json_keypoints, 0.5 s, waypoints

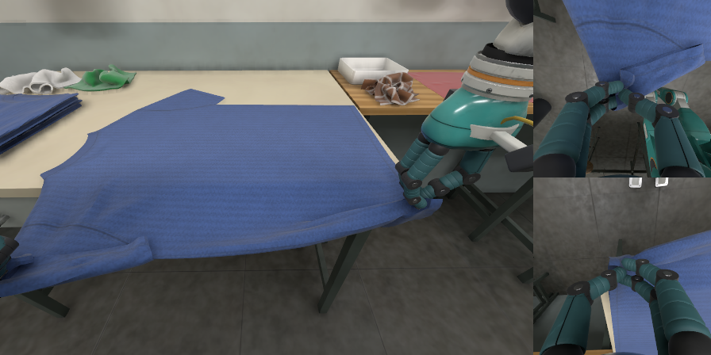R 408 -223 827, 0 0 -100, -1 100 0, 0, tips 0 -3 142, 12 7 145, -12 1 143. L 296 286 831, 0 -1 -100, 2 -100 1, 0, tips 0 4 141, 12 -6 144, -12 -7 144. Base. Head 0 41. Camera 192 0 1050, 75 0 -66, 0 -100 0
{"right": {"points": [407.7, -223.7, 947.4, 408.2, -233.2, 827.3, 408.1, -213.2, 827.4], "thumb": [0.0, -2.7, 141.6], "index": [11.5, 6.9, 144.7], "middle": [-11.5, 0.6, 142.9]}, "left": {"points": [295.5, 287.5, 950.6, 296.0, 276.3, 830.7, 295.7, 296.3, 830.5], "thumb": [0.0, 3.7, 141.1], "index": [11.5, -6.3, 144.1], "middle": [-11.5, -6.6, 144.4]}, "base": [0.0, 0.0, 0.000], "head": [-0.001, 0.721]}

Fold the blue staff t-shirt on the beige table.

{"right": {"points": [398.1, -225.1, 936.9, 398.6, -234.5, 816.9, 398.5, -214.5, 817.0], "thumb": [0.0, 16.2, 129.4], "index": [11.5, -11.7, 135.6], "middle": [-11.5, -12.0, 135.7]}, "left": {"points": [279.7, 288.8, 944.7, 280.1, 277.5, 824.8, 279.8, 297.4, 824.6], "thumb": [0.0, -14.1, 130.0], "index": [11.5, 8.6, 136.8], "middle": [-11.5, 11.0, 135.3]}, "base": [-0.2, 0.0, 0.000], "head": [-0.001, 0.723]}
